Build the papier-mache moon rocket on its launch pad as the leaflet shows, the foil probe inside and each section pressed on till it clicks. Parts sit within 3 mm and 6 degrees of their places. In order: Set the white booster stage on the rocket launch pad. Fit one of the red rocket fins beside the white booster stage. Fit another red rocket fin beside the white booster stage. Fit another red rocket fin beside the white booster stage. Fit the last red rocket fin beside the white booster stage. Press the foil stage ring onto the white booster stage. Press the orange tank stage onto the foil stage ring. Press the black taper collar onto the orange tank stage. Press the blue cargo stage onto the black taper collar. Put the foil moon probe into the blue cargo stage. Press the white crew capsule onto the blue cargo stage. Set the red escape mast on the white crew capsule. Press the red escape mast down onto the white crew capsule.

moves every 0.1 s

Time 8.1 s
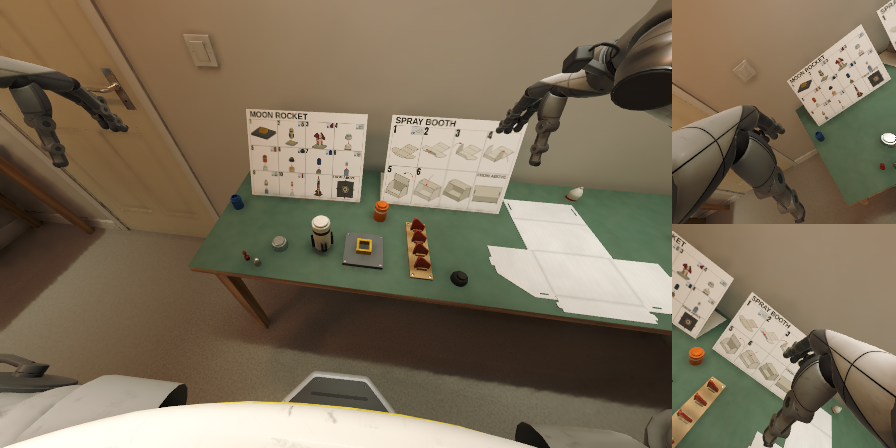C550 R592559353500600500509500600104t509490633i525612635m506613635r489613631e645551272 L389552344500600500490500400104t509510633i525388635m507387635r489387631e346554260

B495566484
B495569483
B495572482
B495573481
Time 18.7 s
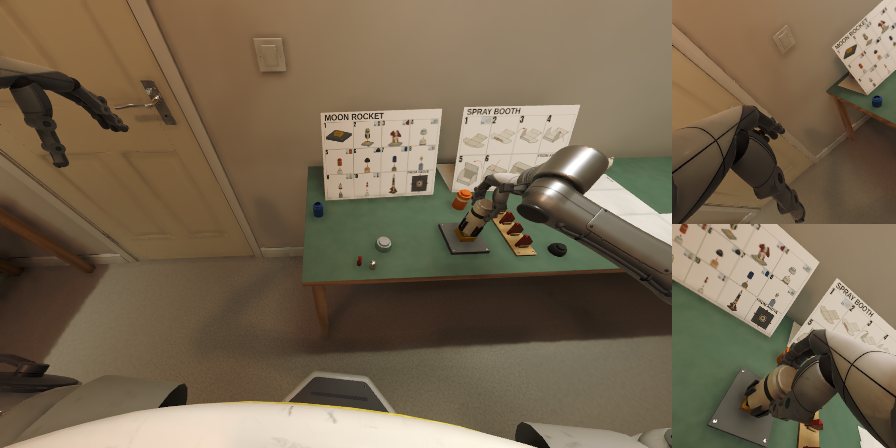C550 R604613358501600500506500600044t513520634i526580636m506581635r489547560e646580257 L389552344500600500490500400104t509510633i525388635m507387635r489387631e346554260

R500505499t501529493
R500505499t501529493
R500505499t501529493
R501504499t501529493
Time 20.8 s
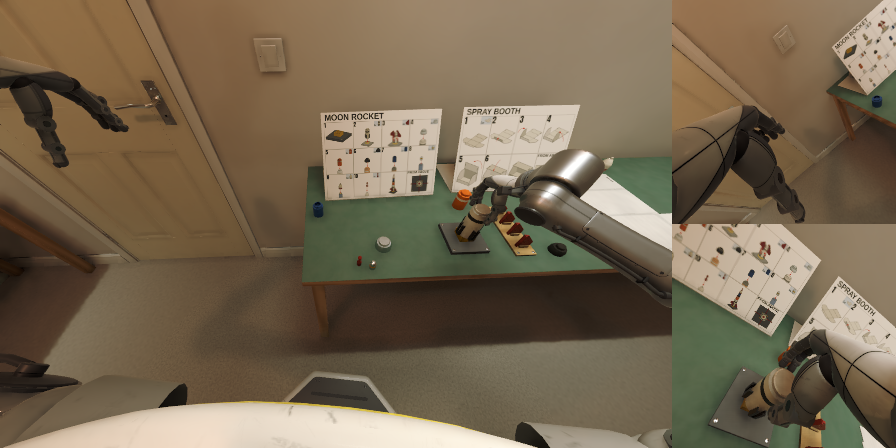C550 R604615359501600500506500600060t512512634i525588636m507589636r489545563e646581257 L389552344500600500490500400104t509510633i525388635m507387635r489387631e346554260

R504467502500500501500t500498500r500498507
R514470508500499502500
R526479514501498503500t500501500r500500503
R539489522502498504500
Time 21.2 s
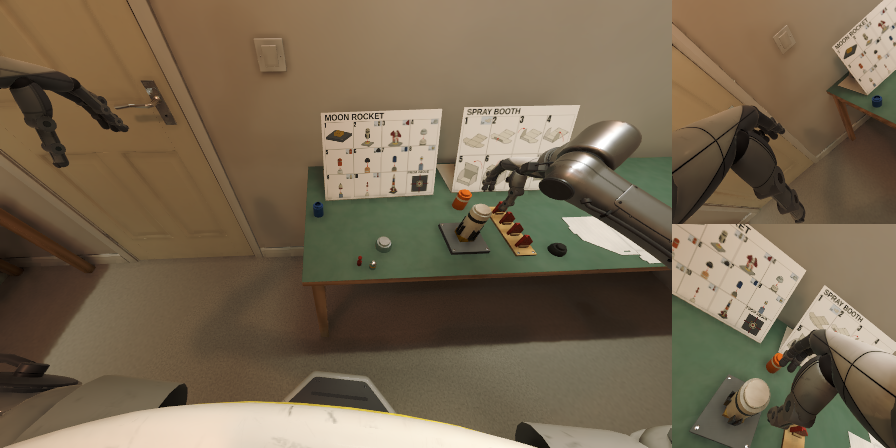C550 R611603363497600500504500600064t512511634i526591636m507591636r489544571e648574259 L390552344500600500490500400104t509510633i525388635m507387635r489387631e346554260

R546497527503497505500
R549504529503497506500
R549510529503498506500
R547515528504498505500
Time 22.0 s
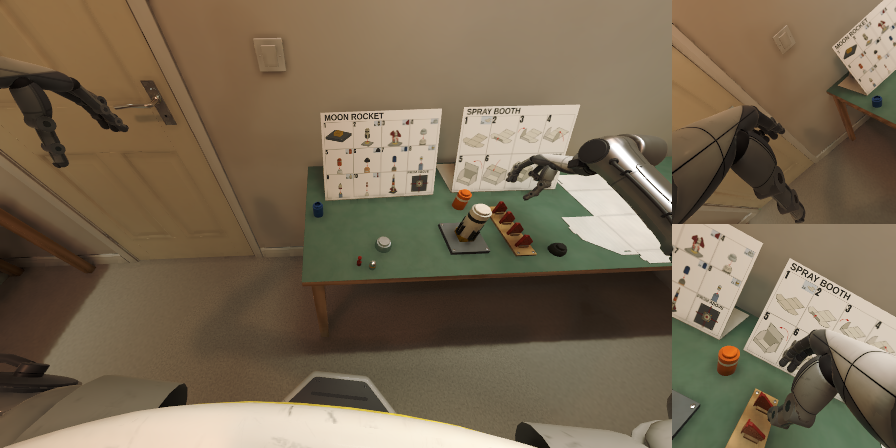C550 R646617385482598506496494600063t512511634i526591636m507591636r489544571e642577270 L389552344500600500490500400104t509510633i525388635m507387635r489387631e346555260

R507540504
R501543500
R500541498
R500533499
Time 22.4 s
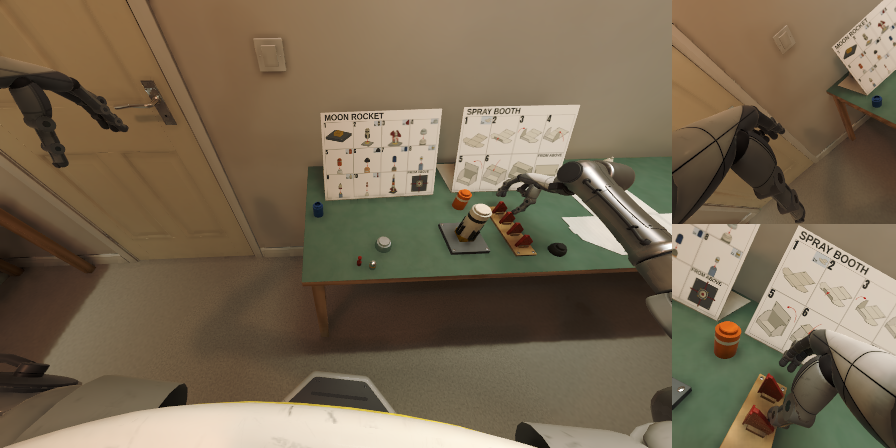C550 R647634385482598506496494600063t512511634i526591636m507591636r489544571e638584272 L389552344500600500490500400104t509510633i525388635m507387635r489387631e346554260

R500522499
R499510499
R500502499
hold
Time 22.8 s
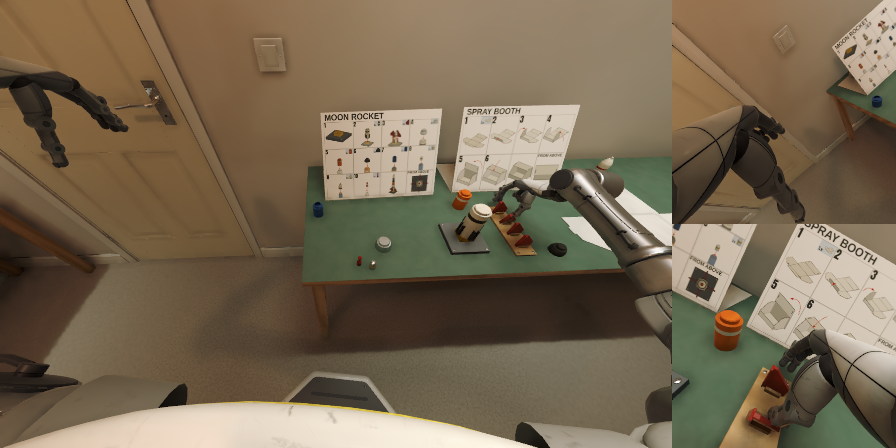C550 R647638385483598506497493600063t512512634i526591636m507591636r489544571e637587272 L389552344500600500490500400104t509510633i525388635m507387635r489387631e346554260

hold
hold
Rt500499500
R499499499
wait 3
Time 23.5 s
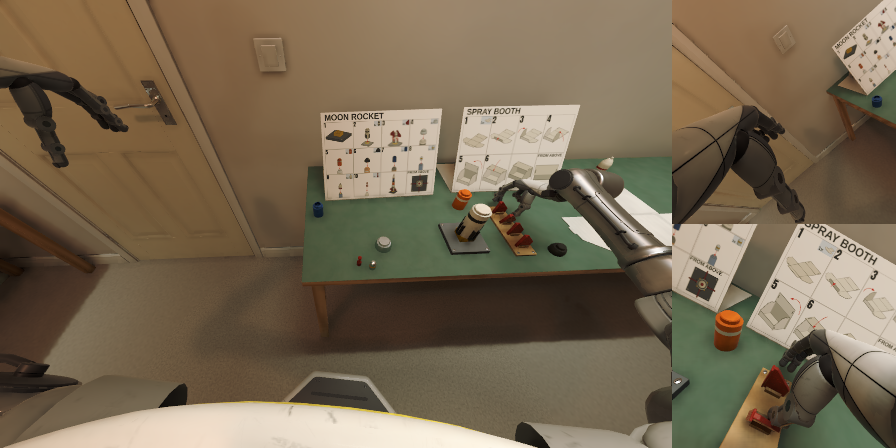C550 R647638386483598506497493600063t512511634i526591636m507591636r489544571e637587272 L389552344500600500490500400104t509510633i525388635m507387635r489387631e346554260

Rt501503500i500497500m500496500
R500500498t501505500i500495500m500495500
Rm500495500
Rt501504500i500495500m500495500
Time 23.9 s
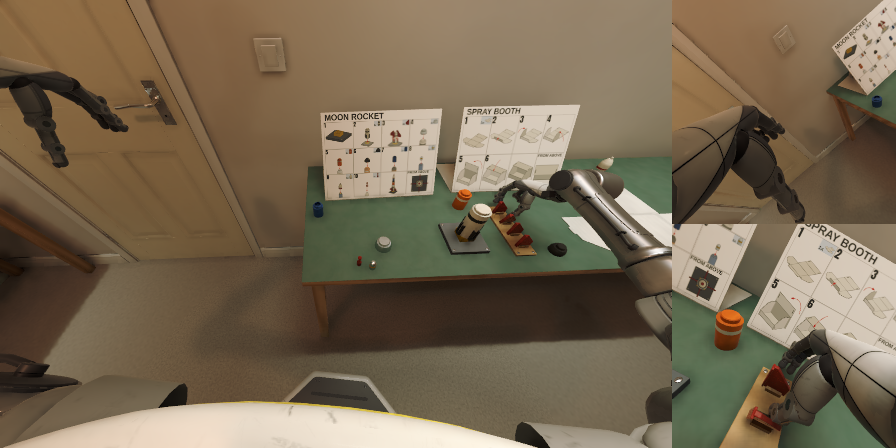C550 R647639385483598506497493600054t513515634i526586636m507586636r489544571e637587272 L389552344500600500490500400104t509510633i525388635m507387635r489387631e346554260

Rt501504500i500495500m500495500
Ri500495500m500495500
Rt501504501i500495500m500495500
Ri500494500m500495500
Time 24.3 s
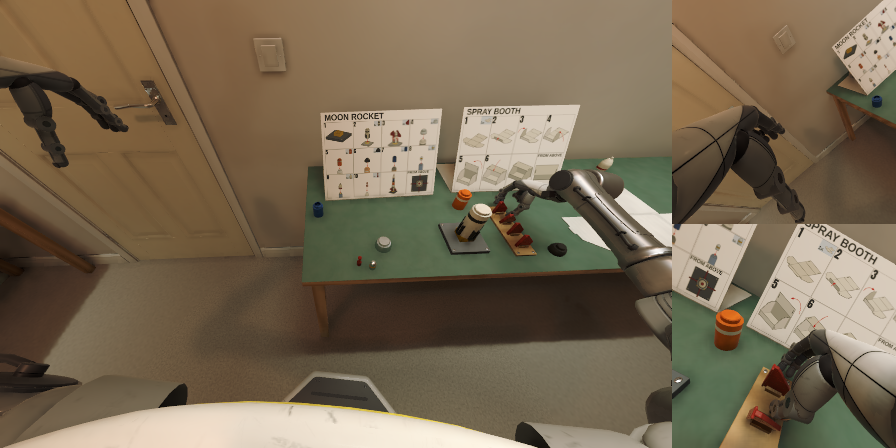C550 R647639385483598506497493600043t514520634i526579636m507579636r489544571e637587272 L389552344500600500490500400104t509510633i525388635m507387635r489387631e346554260

Rt501504500i500494500m500495500
Rt501505500i500494500m500495500
Rt501505500i500494500m500495500
Rt501505500i500494500m500494500
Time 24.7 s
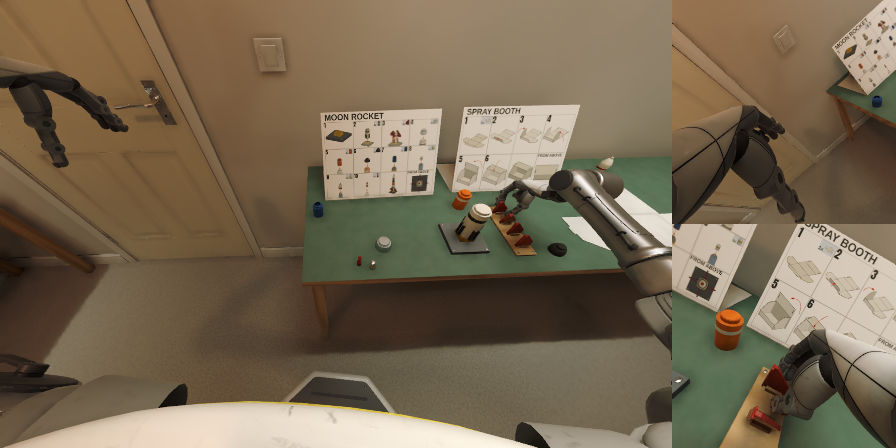C550 R647639385483598506497493600030t514526634i526571636m506572636r489544571e637587272 L389552344500600500490500400104t509510633i525388635m507387635r489387631e346554260

Rt501505500i500494500m500494500
Rt501505500i500494500m500494500
Rt501505500i500494500m500494500
Rt501505500i500494500m500494500
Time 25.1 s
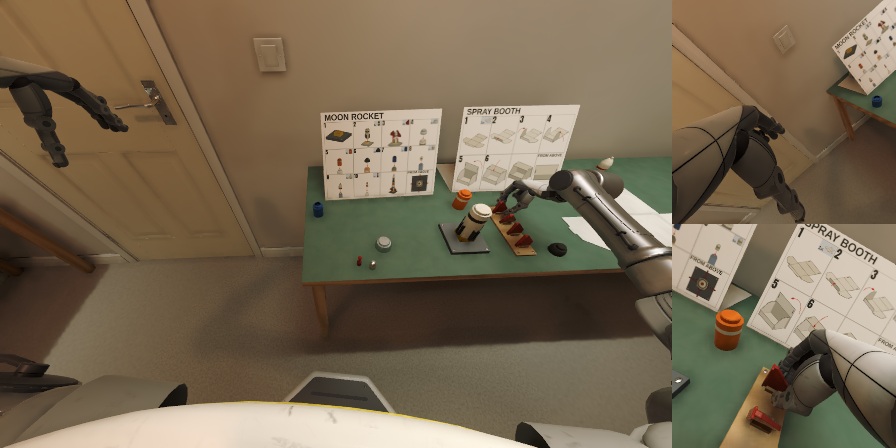C550 R647639385483598506497493600016t515532634i526564636m506565636r489544571e637587272 L389552344500600500490500400104t509510633i525388635m507387635r489387631e346554260

Rt501505500i500494500m500494500
Rt501505500i500494500m500494500
Rt501505500i500493500m500494500
Rt501505500m500495499
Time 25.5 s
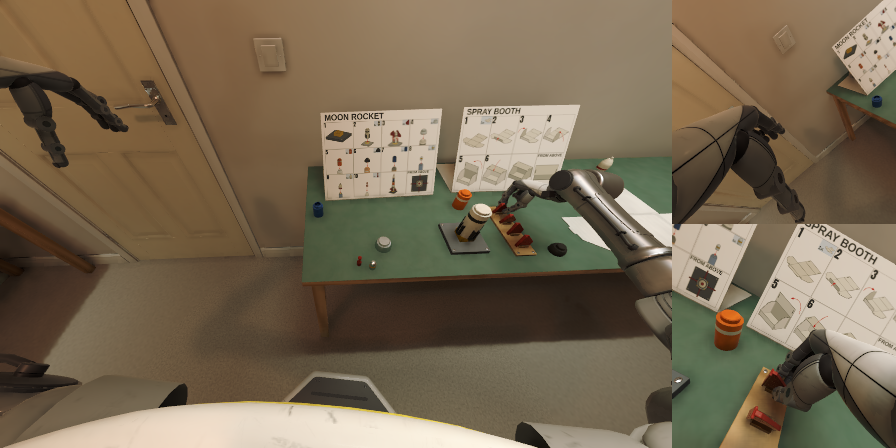C550 R647639385483598506497493600004t516537634i526558636m506558636r489544571e637587272 L389552344500600500490500400104t509510633i525388635m507387635r489387631e346554260

Rt501505500
Rt501506498i499495498m500497498
Rt501513496i498493497m500494497r500500497
Rt502518493i497491496m499492495
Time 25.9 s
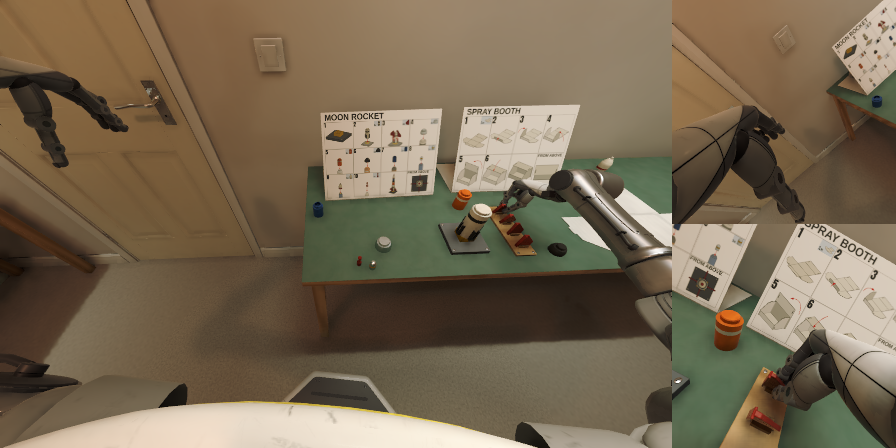C550 R647639385483598506497493600001t516538635i526554636m507556635r489544569e637587272 L389552344500600500490500400104t509510633i525388635m507387635r489387631e346554260

Rt502519493i498493497m499493496r500500497
Rt502519493r500500497
R500498499t502518493m500494497r500500497
R500493499t502518493r500500497
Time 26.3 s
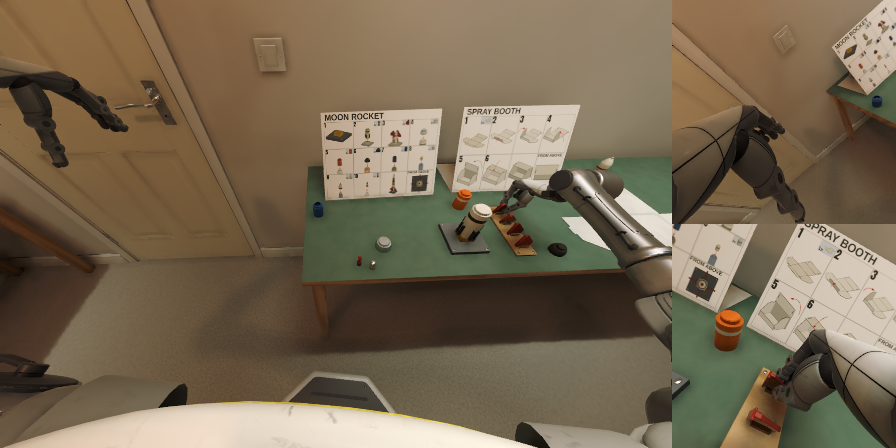C550 R647638385482598506497493600000t516538634i526553635m507555634r489544566e637587272 L389552344500600500490500400104t509510633i525388635m507387635r489387631e346554260

R500486498t502518493r500501497
R499476497t502518494r500501497
R497469496t502518494i498495498r500501497
R492467489t502518494m499494497e511486488
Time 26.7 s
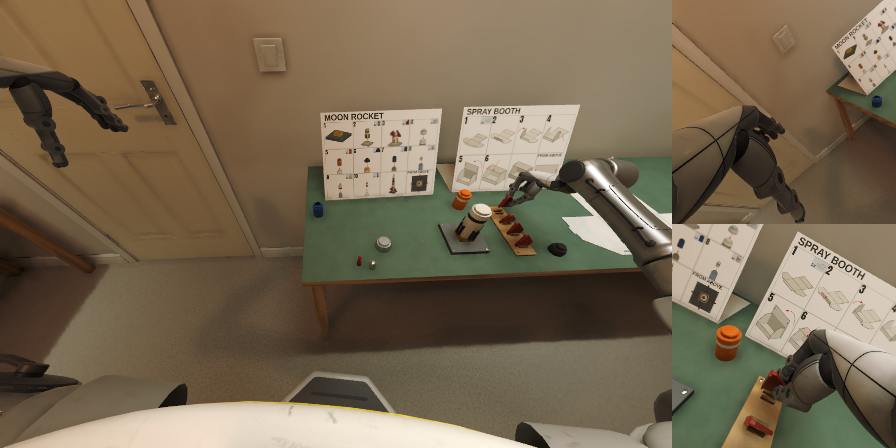C550 R646628384483598506497493600000t516538634i526553635m507555635r489545562e639584271 L389552344500600500490500400104t509510633i525388635m507387635r489387631e346554260

R485470481t502518494r500501498e515486479
R477476471t502518494
R472482463500500501500t501519494r500502499
R468488460t501519494
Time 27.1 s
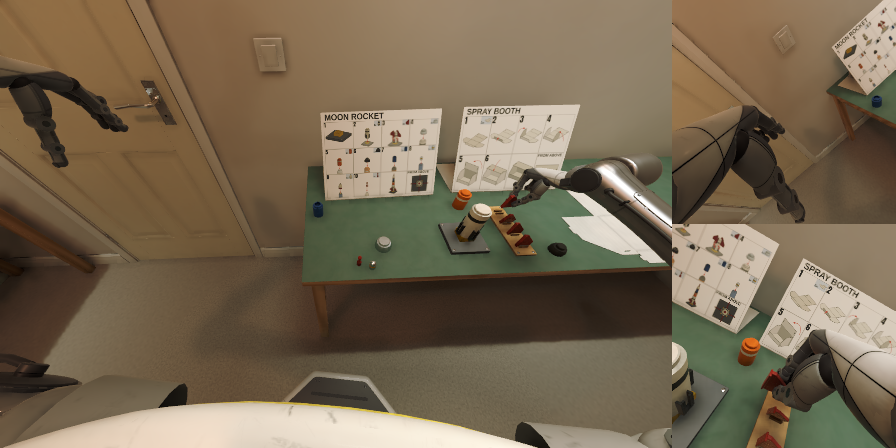C550 R636618372483598507497492600000t516538634i525553635m506555635r489547560e646579258 L389552344500600500490500400104t509510633i525388635m507387635r489387631e346554260

R467493460t501518494
R469498467t501518494
R472502475t501518494
R476504485t501518494
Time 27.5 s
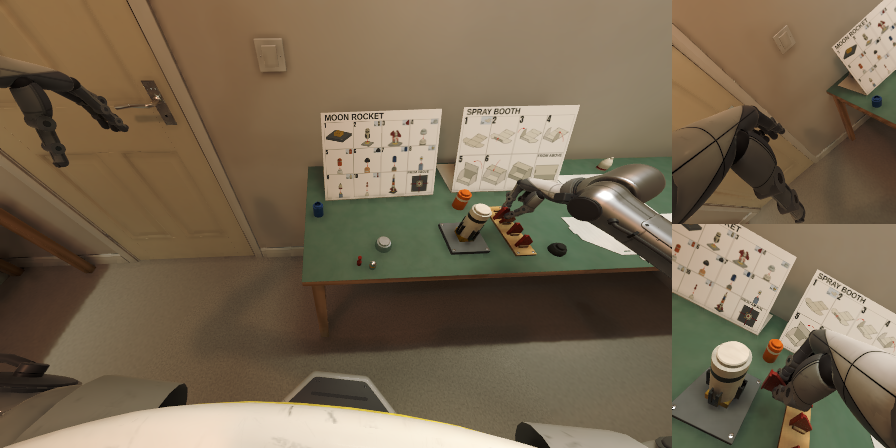C550 R623618360483598507497492600000t516538634i525553635m506555635r489547560e650578245 L390552344500600500490500400104t509510633i525388635m507387635r489387631e346554260

R481504493t501518494
R486503497t501518493
R490502498t501518493
Rt501518493
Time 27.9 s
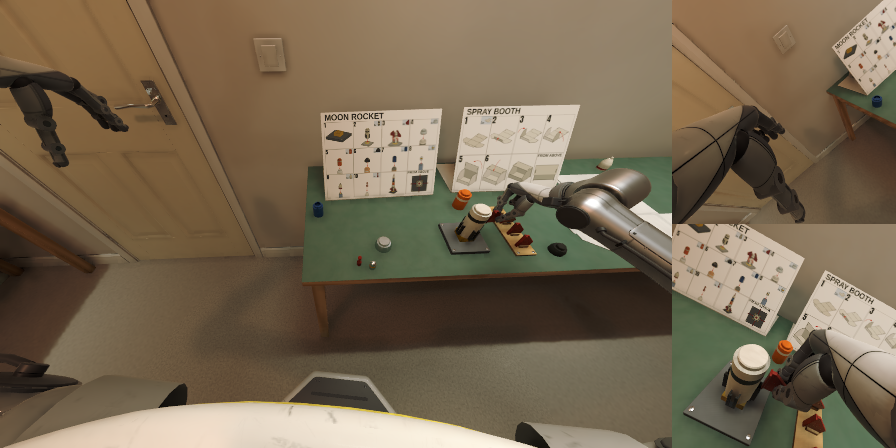C550 R618620359482598506497493600000t517538634i525553635m506555635r489547560e649580244 L389552344500600500490500400104t509510633i525388635m507387635r489387631e346554260

R499499499t501518494
Rt501518494
Rt501518494
Rt501519494
R498500501499500500500t501519493i499495498
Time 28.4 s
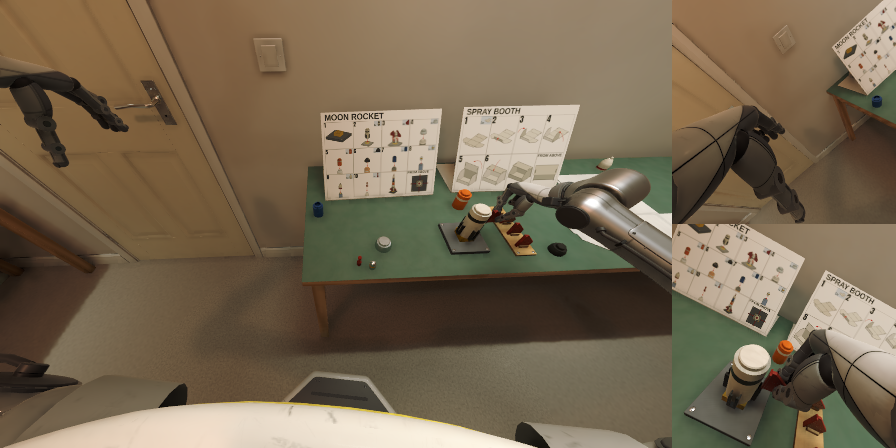C550 R618620359482598506497493600000t516538634i525553635m506555635r489547560e649580245 L389552344500600500490500400104t509510633i525388635m507387635r489387631e346554260

R497501502497501500500t501518493
R498502502497501500500t500518493
R499503501498500500500t500518494i498496498
R499504500t500518494
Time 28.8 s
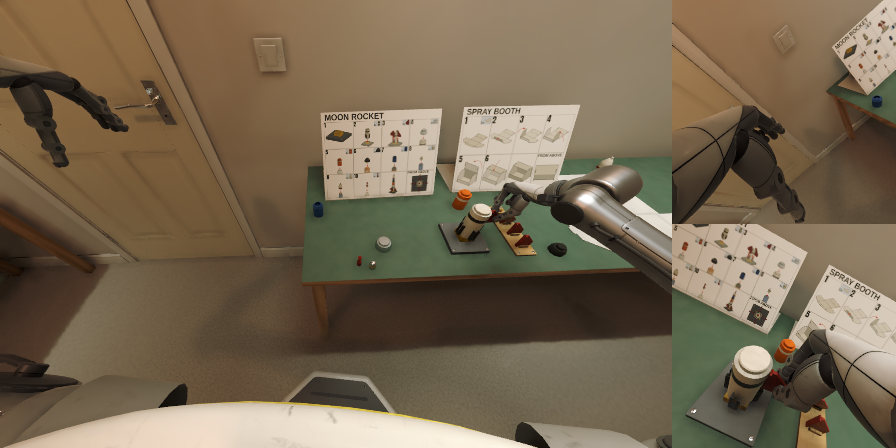C550 R617621360482598503498497600000t517538634i525553635m506555635r489547560e649581247 L389552344500600500490500400104t509510633i525388635m507387635r489387631e346554260

R499505499t500518494
R500505498t500519493m500495497
R500504499t500519493
Rt500519493
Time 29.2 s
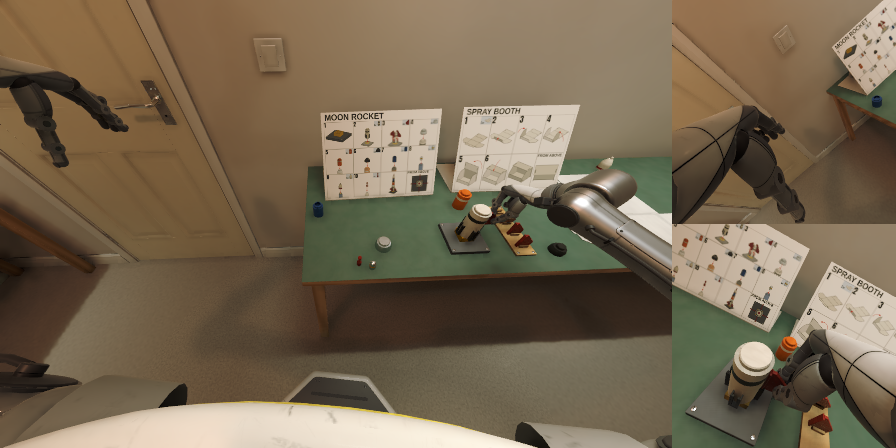C550 R617623360482598503497497600000t517538634i525553635m507556635r489547560e648582247 L389552344500600500490500400104t509510633i525388635m507387635r489387631e346554260

Rt500518494
Rt500518494
Rt500518494
Rt500519493
R500496499t500519493
R500493499t500518493
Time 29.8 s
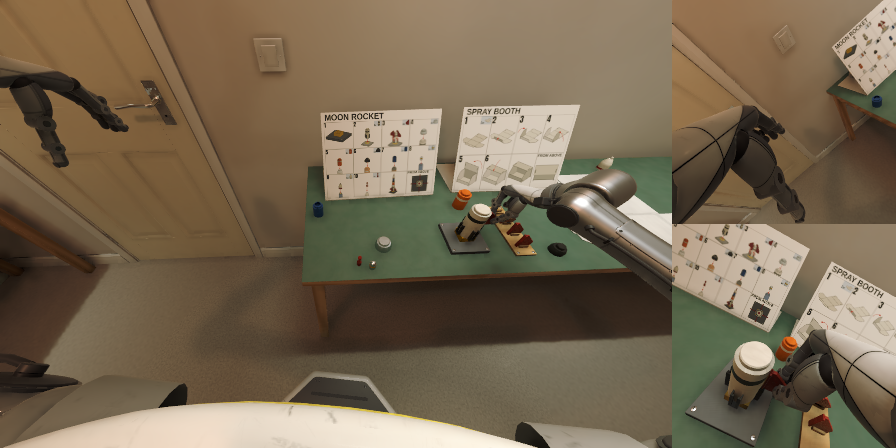C550 R617623360482598503497497600000t517538634i525553635m507556635r489547560e648582247 L389552344500600500490500400104t509510633i525388635m507387635r489387631e346554260

R500491499500500501500t500518493
R500492498500501502500t500518494
R501496498499502505500t500518494
R502500498498502508500t500518494
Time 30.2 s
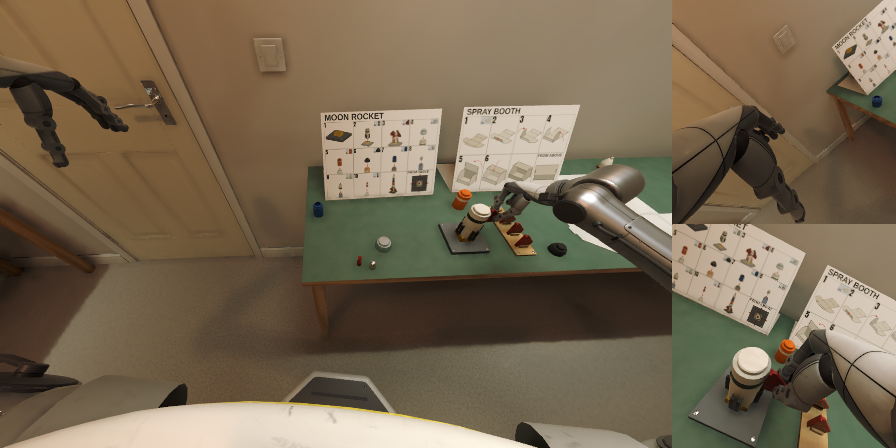C550 R617620360479598502499497600000t517538634i525553635m507556635r489547560e649581247 L389552344500600500490500400104t509510633i525388635m507387635r489387631e346554260

Rt500519493
Rt500519493i499496498
Rt499518493
Rt499518493
Rt499518493
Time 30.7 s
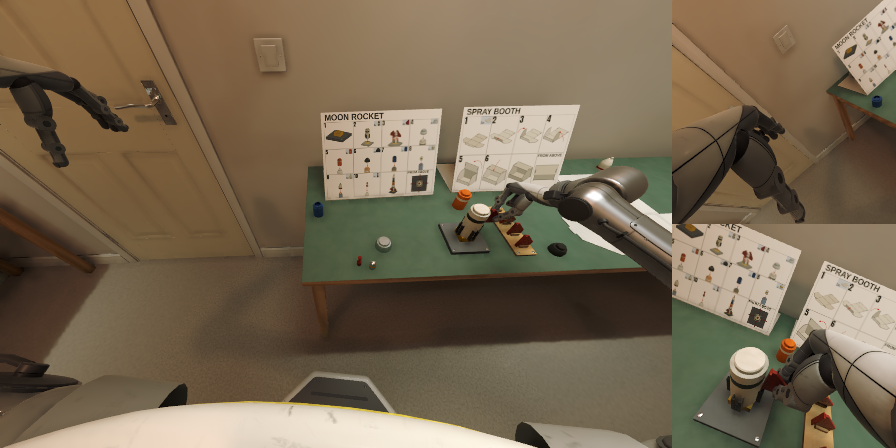C550 R617620359474597501500498600000t517539634i525554635m507556635r489547560e649581247 L389552344500600500490500400104t509510633i525388635m507387635r489387631e346554260

R500501499t499518493
R501503499501501500500t499518494
R501504499t499518494
R500504499t499518494
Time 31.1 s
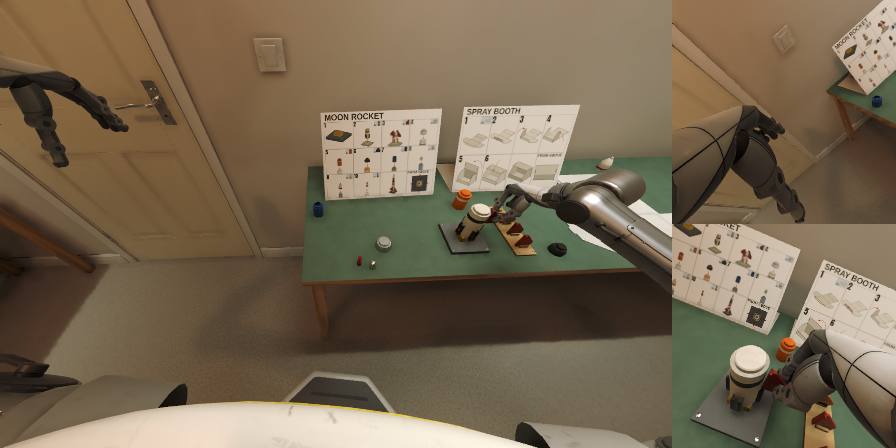C550 R617622360474597503501498600000t517538634i525554635m507556635r489547560e649581246 L389552344500600500490500400104t509510633i525388635m507387635r489387631e346554260

R500504499t499519493
R500503499t499519493
Rt499518493
R499502498t499518494
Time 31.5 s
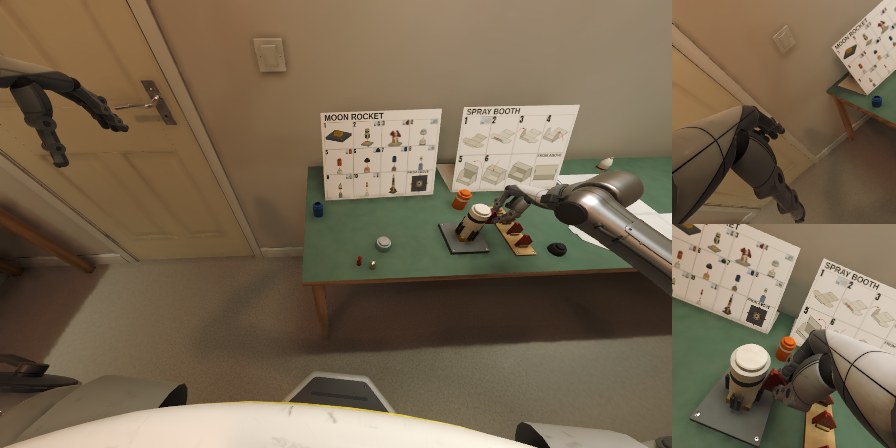C550 R617622360474597503501497600000t517539634i525554635m507556635r489547560e648582246 L389552344500600500490500400104t509510633i525388635m507387635r489387631e346554260

Rt499518494
Rt499518494
R499501499t499518494
R498498499t499518494
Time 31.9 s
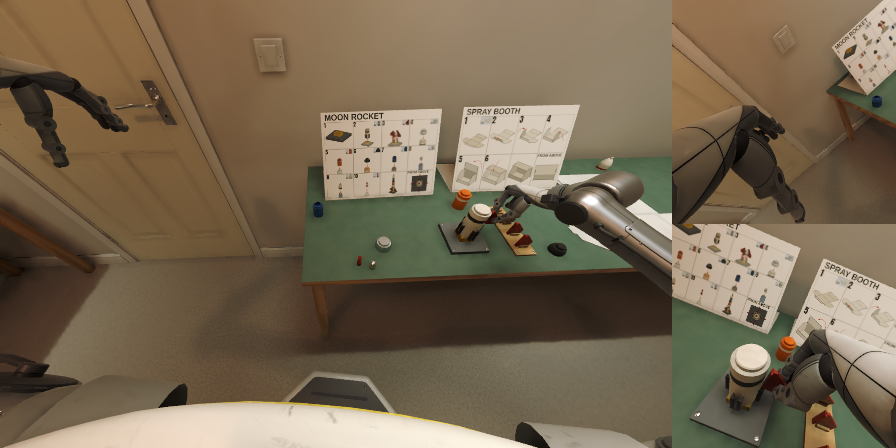C550 R617622360474597503501498600000t517539634i525554635m507556635r489547560e648582246 L389552344500600500490500400104t509510633i525388635m507387635r489387631e346554260

R498496499499500498500t499518493i499497498
R497495498499502494500t499518493
R496495499500503491500t499519493
R497496499500502493500t499518493
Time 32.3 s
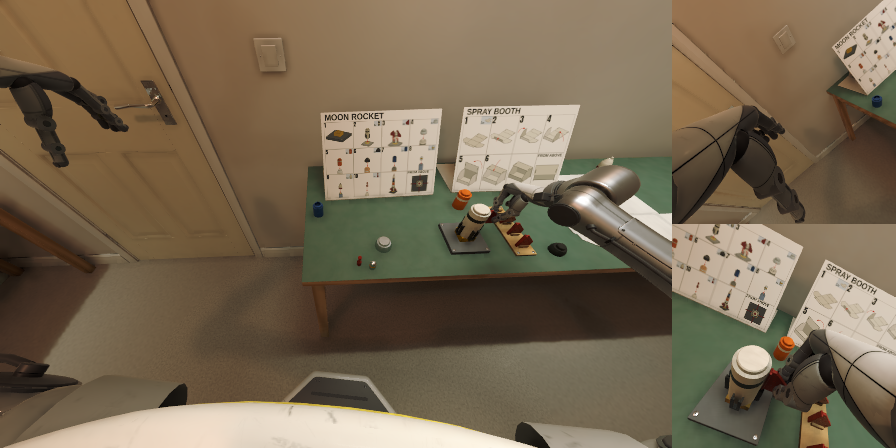C550 R616621359483598502503498600000t517539634i525554636m507556635r489547560e648581247 L389552344500600500490500400104t509510633i525388635m507387635r489387631e346554260

Rt499518493
Rt499518493
Rt499518493
Rt498518494
Rt498518494
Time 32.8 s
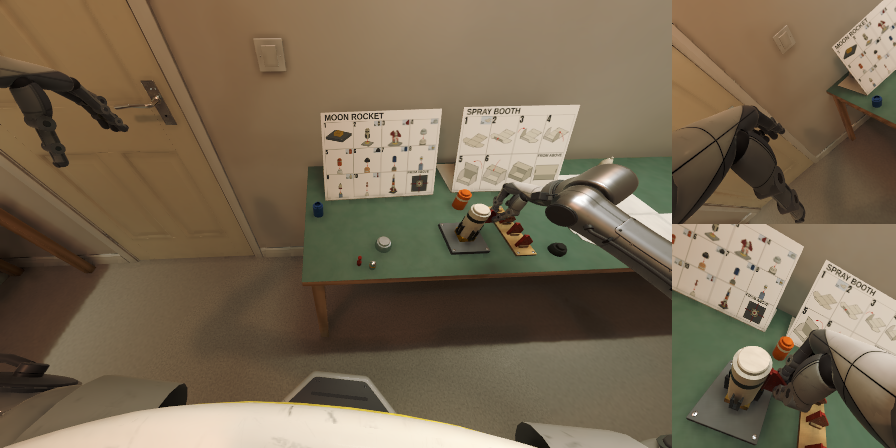C550 R616621359484599502504499600000t517539634i525554636m507556635r489547560e648581248 L389552344500600500490500400104t509510633i525388635m507387635r489387631e346554260

R500499499500500501500t498518493
R501498499500500502500t498518493
R502498499500500502500t498518493
Rt498518493
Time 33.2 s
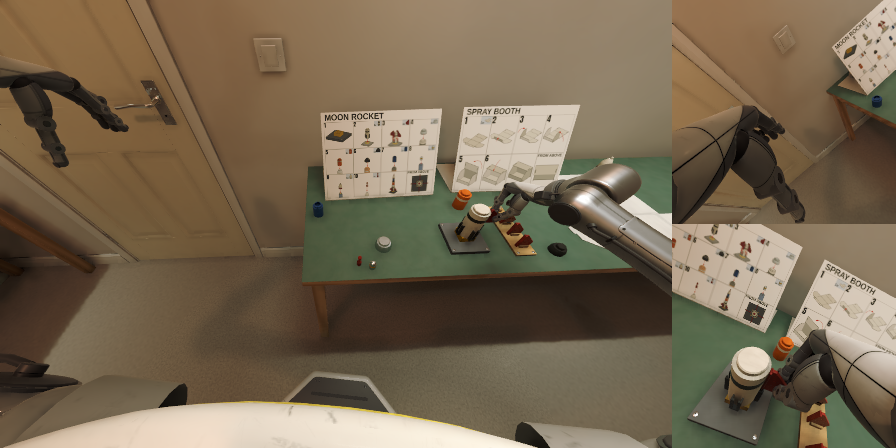C550 R617620359482598502504499600000t517539634i525554636m507556635r489547560e648581248 L389552344500600500490500400104t509510633i525388635m507387635r489387631e346554260

Rt498518494
Rt498518494
Rt498518494
R500500499500500501500t498518493
R501501499t498518493
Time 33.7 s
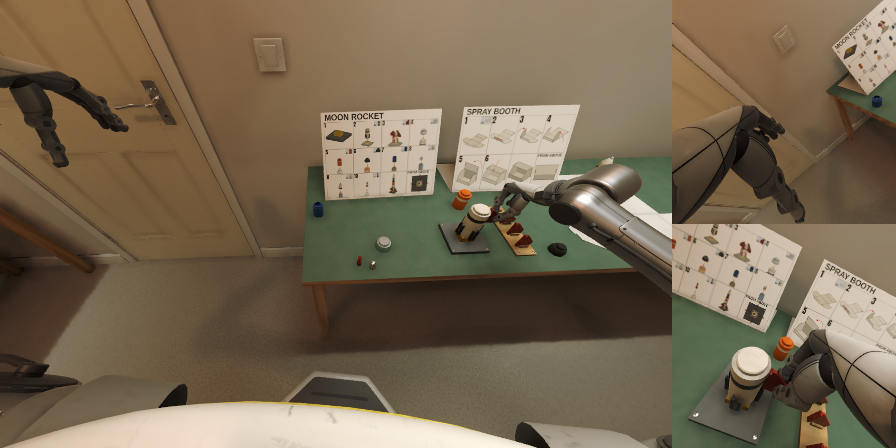C550 R617621359481598502504499600000t517539634i525554636m507556635r489547560e648581248 L389552344500600500490500400104t509510633i525388635m507387635r489387631e346554260

R501503499501501501500t498518493
R500504499t498518493
R500503499500500501500t498518493
R500503499t498518494m499494498
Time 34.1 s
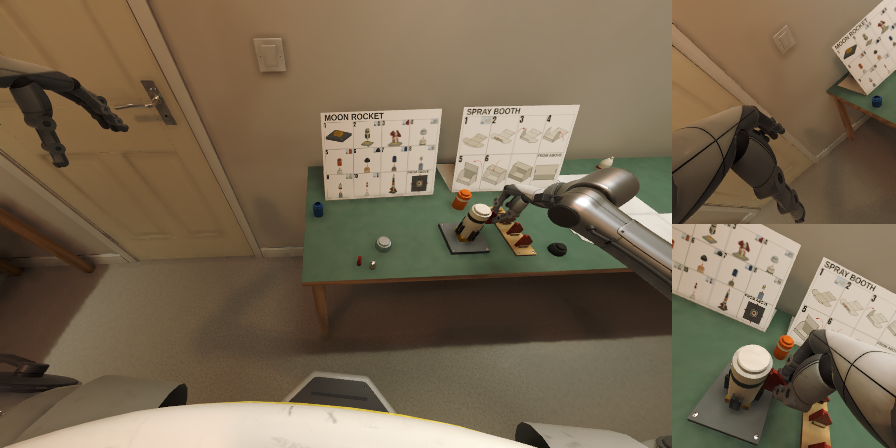C550 R617622359480598502504498600000t517539634i525554636m507556635r489547560e648582247 L389552344500600500490500400104t509510633i525388635m507387635r489387631e346554260

Rt498518494
R499502499t498518493
R499499499t498518493
Rt498518493
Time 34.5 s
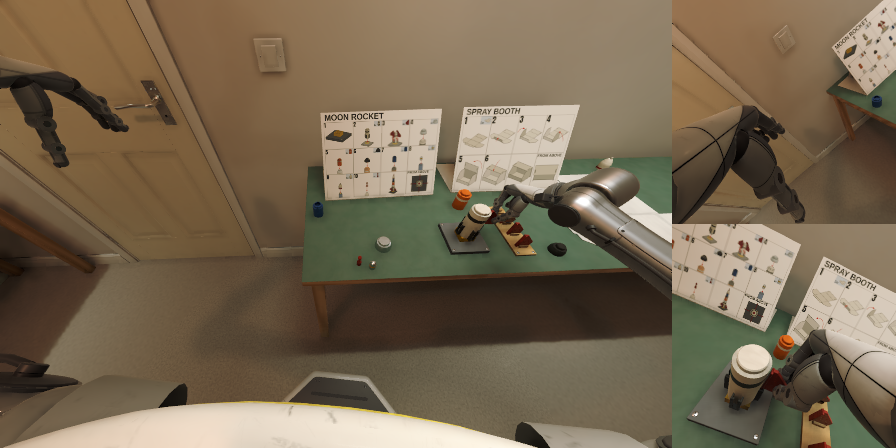C550 R617622360480598502504499600000t517539634i525554636m507556635r489547560e648582247 L389552344500600500490500400104t509510633i525388635m507387635r489387631e346554260

Rt498518493
Rt497518493
Rt497518494
Rt497518493
R499499499t497518493
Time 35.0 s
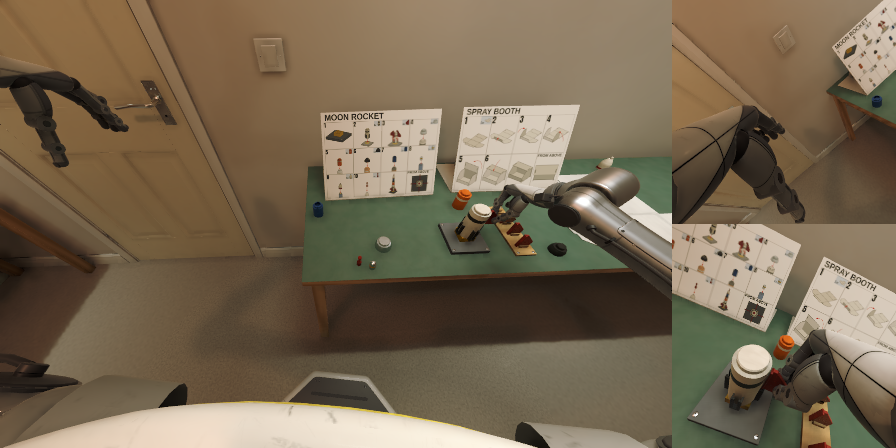C550 R617622359480598502504499600000t517539634i525554636m507556635r489547560e648582247 L389552344500600500490500400104t509510633i525388635m507387635r489387631e346554260

R499496499t497518493
R499495499501499500500t497518493
R499495498t497518494
R498497498501499500500t497518494
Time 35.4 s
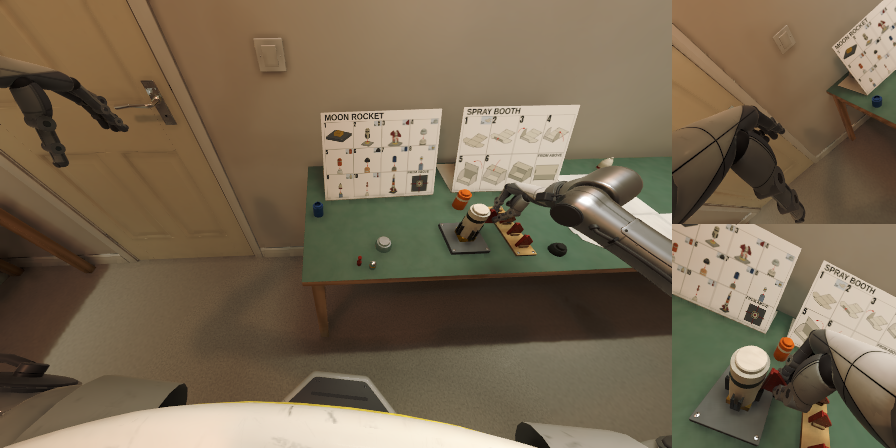C550 R616620359480598503503498600000t517539634i525554636m507556635r489547560e649581247 L389552344500600500490500400104t509510633i525388635m507387635r489387631e346554260

R499498499501499500500t497518494
Rt497518493
Rt497518493
Rt497518493
R500500499t497518493
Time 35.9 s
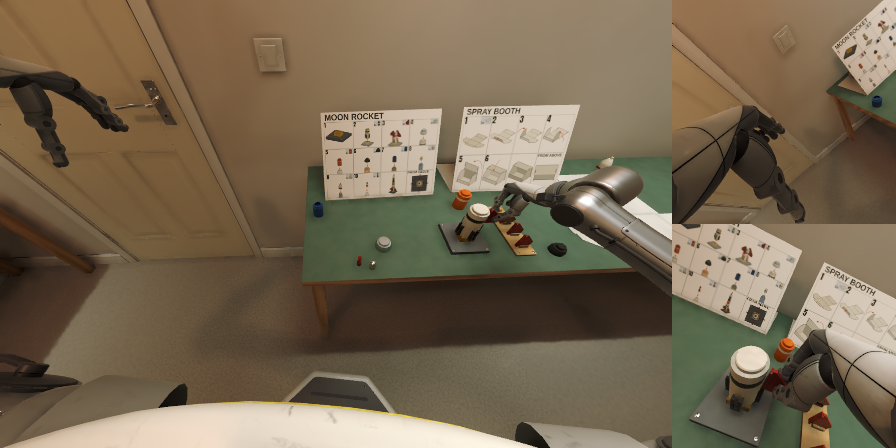C550 R616620359480598503502497600000t517539634i525554636m507556635r489547560e649581247 L389552344500600500490500400104t509510633i525388635m507387635r489387631e346554260

R500502499500499500500t497518494
R500503500t497518494
R499504500t497518494
R499504499t496518493
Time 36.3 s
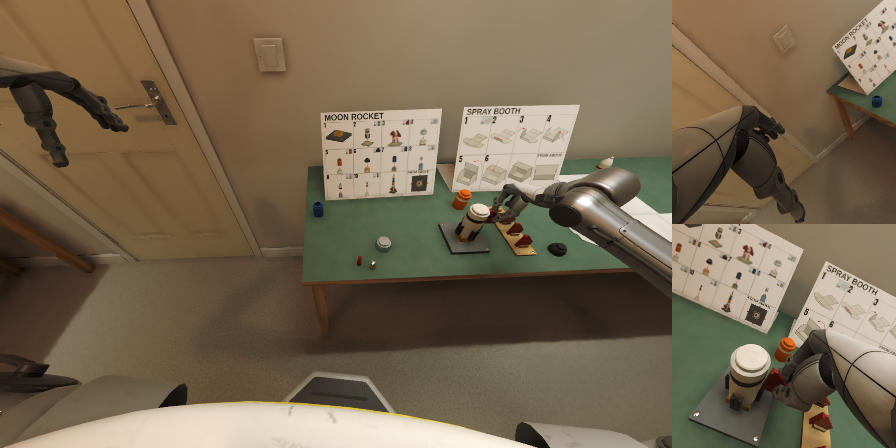C550 R616621360480598503501497600000t517539634i525554636m507556635r489547560e648582247 L389552344500600500490500400104t509510633i525388635m507387635r489387631e346554260

R500499499t496518493
Rt496518493
Rt496518493
Rt496518493
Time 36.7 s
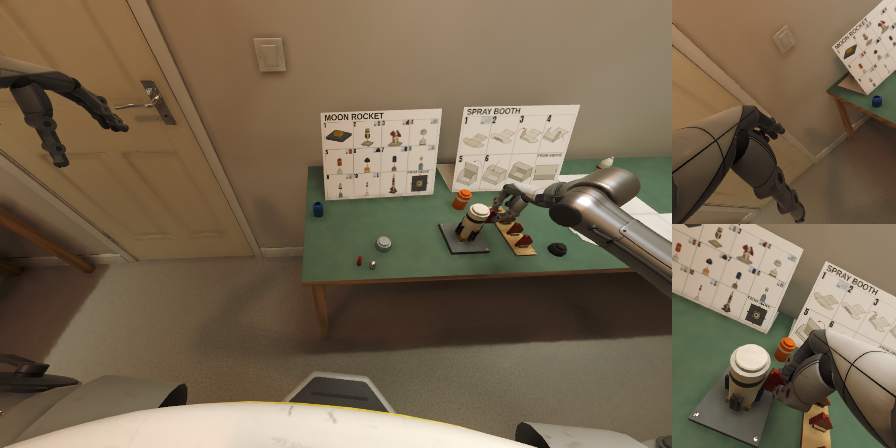C550 R616621360480598503501497600000t517539634i525554636m507556635r489547560e648582247 L389552344500600500490500400104t509510633i525388635m507387635r489387631e346554260

Rt496518493
Rt496518493
Rt496518493
R500499499t496518493m500494496
R501498499500501498500t496518493
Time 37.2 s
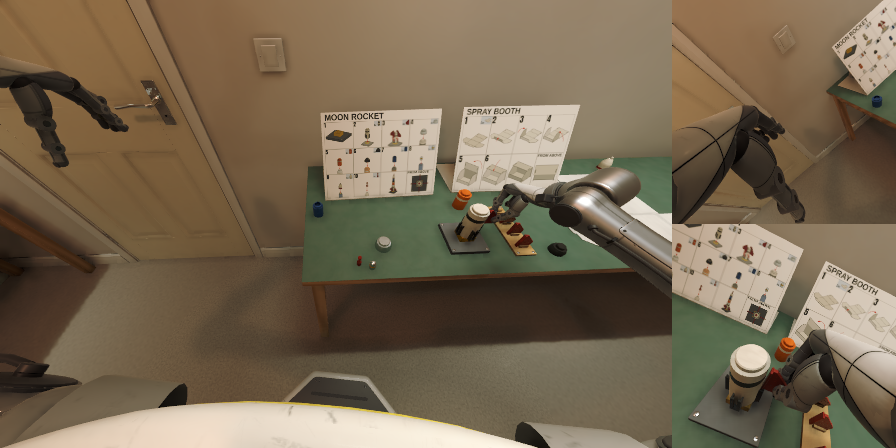C550 R616621360480598503502497600000t517539634i525554636m507556635r489547560e648582247 L389552344500600500490500400104t509510633i525388635m507387635r489387631e346554260

R501498499500502498500t496518494m499494497
Rt496518493
Rt496518493
Rt496518493
Rt496518493
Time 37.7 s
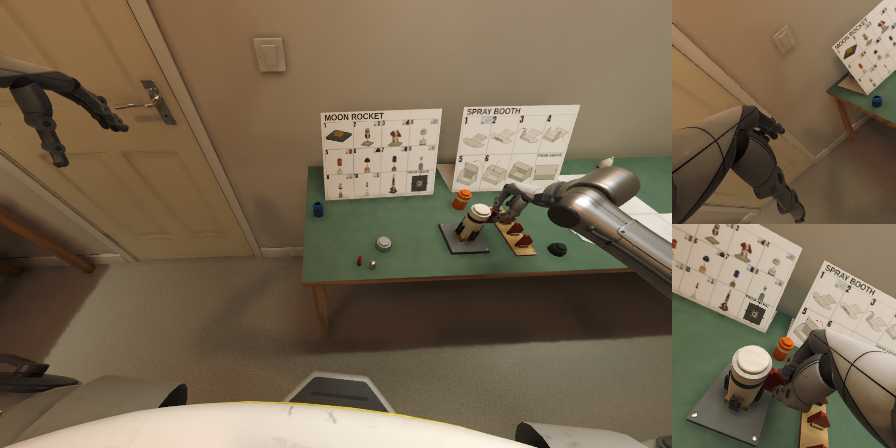C550 R617621360481598503503497600000t517539634i525554636m506556635r489547560e648582247 L389552344500600500490500400104t509510633i525388635m507387635r489387631e346554260

R501499500t495518493
Rt495518493
R501501500t495518493
R500502500t495518493
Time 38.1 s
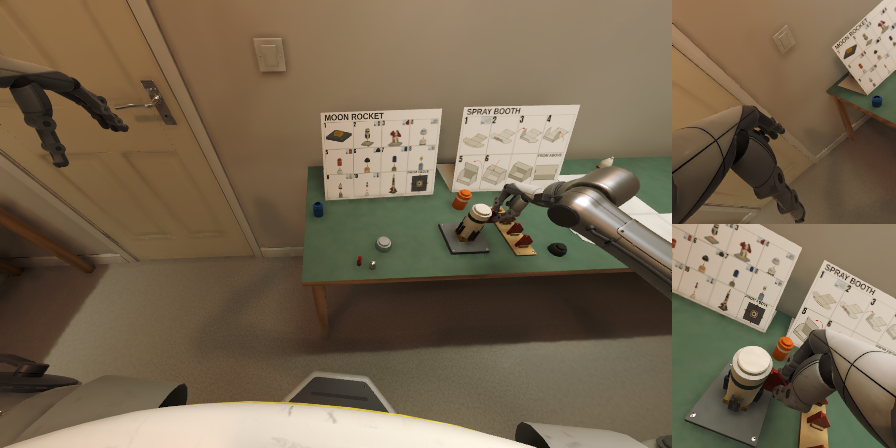C550 R617622360481598503503497600000t517539633i525554636m506556635r489547560e648582247 L389552344500600500490500400104t509510633i525388635m507387635r489387631e346554260

R500503499t495518493
R500504499t495518493
R500503499t495518493
R500501499t495518493
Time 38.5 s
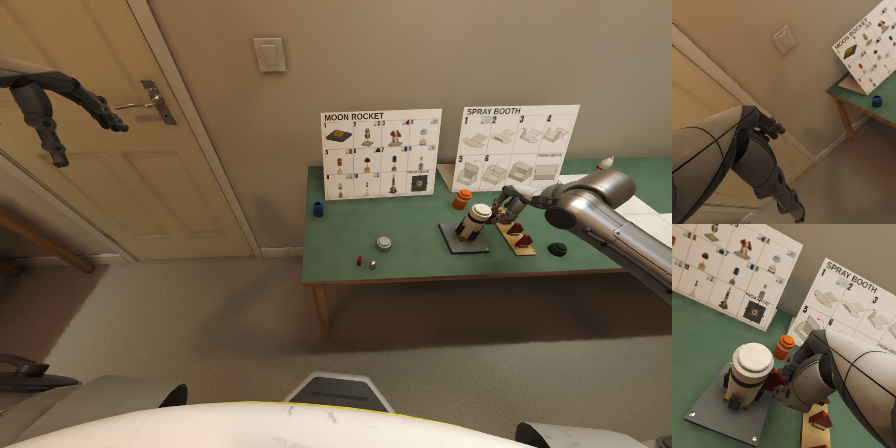C550 R617623360481598503503497600000t517539633i525554636m506556635r489547560e648583247 L389552344500600500490500400104t509510633i525388635m507387635r489387631e346554260

Rt495518494
Rt495518494
Rt495518493
R500502499t495518493
R500507499t495518493
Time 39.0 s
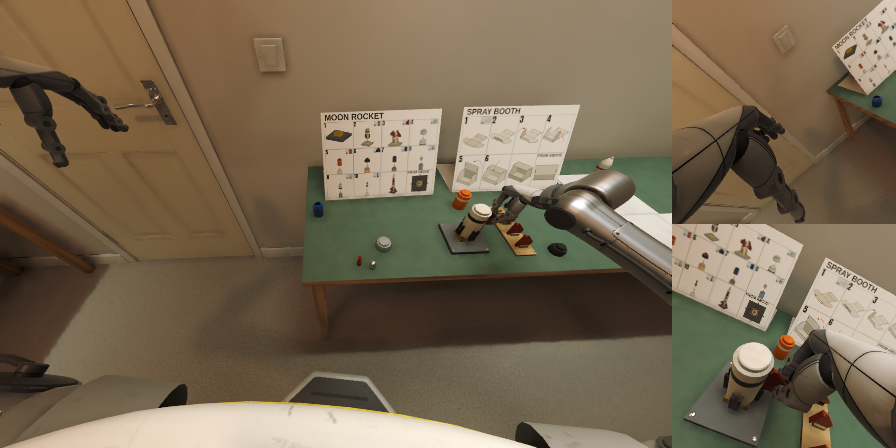C550 R617624360481598503503497600000t517539634i525554636m506556635r489547560e648583247 L389552344500600500490500400104t509510633i525388635m507387635r489387631e346554260

R500511499t495518493
R500512499t495518493
R500512499t495518493
R500511499t495518494
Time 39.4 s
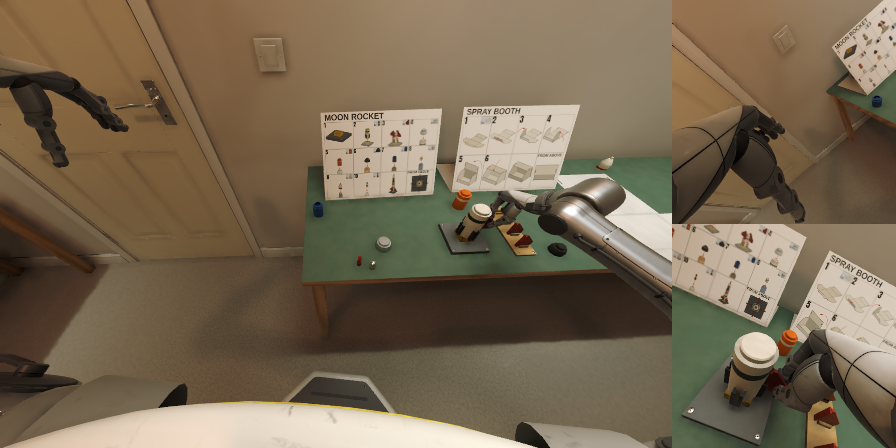C550 R617629360481598503503497600000t517539633i525554636m506556635r489547560e647586247 L389552344500600500490500400104t509510633i525388635m507387635r489387631e346554260

R500507499t495518494
R500503499t495518494
Rt495518493
R500499499t495518493
